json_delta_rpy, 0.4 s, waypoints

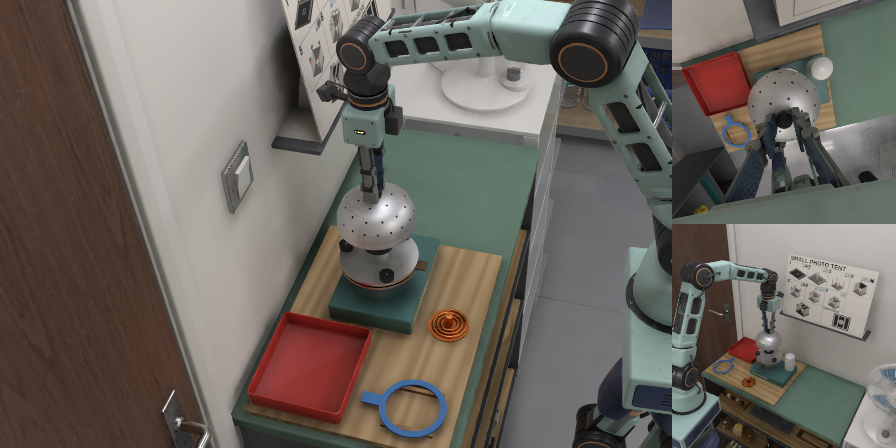R 526 -109 1148, 1 0 -100, -12 -99 0, 25. Base. Camera 257 1007 2188, 21 -68 -70, -97 -22 -8

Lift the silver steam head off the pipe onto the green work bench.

{"arm": {"position": {"x": -0.3, "y": -0.4, "z": 20.0}, "grip": 0.00}}
